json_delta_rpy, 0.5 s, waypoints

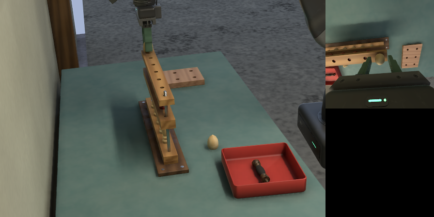R 619 -141 218, 0 0 -100, 9 -100 0, 49. Base. Camera 620 1335 736, -2 -90 -44, -100 5 -6

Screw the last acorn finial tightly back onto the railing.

{"arm": {"position": {"x": -30.6, "y": 40.9, "z": 51.4}, "rotation": {"roll": 0.0, "pitch": 0.0, "yaw": 24.6}}, "base": {"forward": 0.0, "left": 0.1, "turn_left": 0.0}}
